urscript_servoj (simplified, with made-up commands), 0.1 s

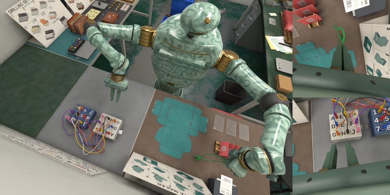R joints 124 70 -107 135 -138 83 -139, 497 -271 191, 61 5 -79, 8 -100 0, 21. L joints 117 42 -95 65 -125 125 41, 602 343 230, 0 0 -100, 87 -49 0, 2. Torso joints 257. Base. Camera 758 -29 875, -44 -11 -89, -35 93 6
right: servoj([2.1714, 1.2215, -1.8620, 2.3507, -2.4171, 1.4521, -2.4193])
right: rq_move(207)
left: servoj([2.0490, 0.7365, -1.6577, 1.1431, -2.1863, 2.1789, 0.7085])
left: rq_move(251)
set_torso([0.257])
set_base([0.000, 0.000, 0.0000])

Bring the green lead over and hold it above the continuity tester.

left: servoj([2.1447, 0.6328, -1.7021, 1.0753, -2.1571, 2.2552, 0.5148])
left: rq_move(255)
